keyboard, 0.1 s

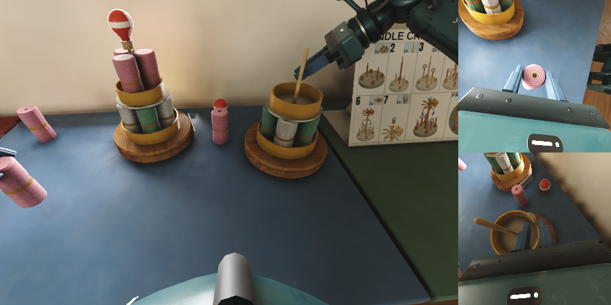R 170 194 482, -68 71 18, 25 -1 97, 18. L -392 255 240, 67 71 22, 31 0 -95, 45. Base. Head 1 43. Camera 394, 0 68 73, 100 0 0

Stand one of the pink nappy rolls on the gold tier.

R> d15 r5 s9 e4 L> d20 r12 w7 x4
